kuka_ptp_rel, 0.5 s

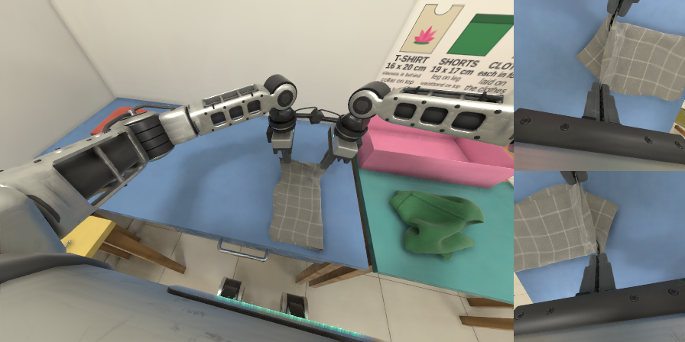R joints 89 32 -102 89 93 -71 -34, 484 -116 882, 0 12 -99, 100 0 0, 3. L joints 67 15 -70 80 72 -87 -31, 483 -2 882, 0 -22 -98, -100 1 0, 2. Torso joints 410. Base. Head 12 52. Camera 114 16 1276, 60 13 -79, 21 -98 0

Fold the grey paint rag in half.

R: PTP_REL {A1 -3.06, A2 5.30, A3 2.51, A4 1.53, A5 1.61, A6 5.69, A7 -0.67}
R: GRIP(4.0)
L: PTP_REL {A1 1.23, A2 -7.18, A3 -3.79, A4 -11.57, A5 -0.39, A6 -0.33, A7 -14.51}
L: GRIP(0.7)
